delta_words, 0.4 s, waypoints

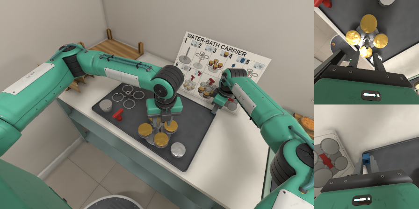R 324 583 455, 0 100 0, -64 0 -77, 21. L 44 483 304, 0 100 0, 99 0 14, 42. Base. Camera 628, 4 77 63, 100 -6 0

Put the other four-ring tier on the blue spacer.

R left 55 up 60 near 23 ccw 1 close 10 L left 37 up 29 away 103 cw 15 B500500500
